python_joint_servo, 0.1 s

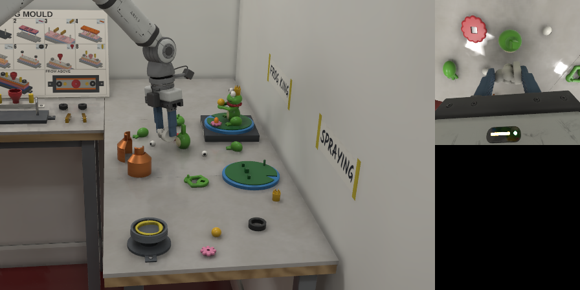R joints -15 50 87 -11 42 2, 663 134 60, 6 -12 -99, 36 -92 13, 46. Torso joints 527. Camera 186 -1394 732, 35 84 -41, 93 -36 4
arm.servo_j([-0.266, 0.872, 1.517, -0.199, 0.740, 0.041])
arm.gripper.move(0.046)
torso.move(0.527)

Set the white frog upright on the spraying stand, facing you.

arm.servo_j([-0.261, 0.841, 1.532, -0.196, 0.757, 0.032])
arm.gripper.move(0.037)
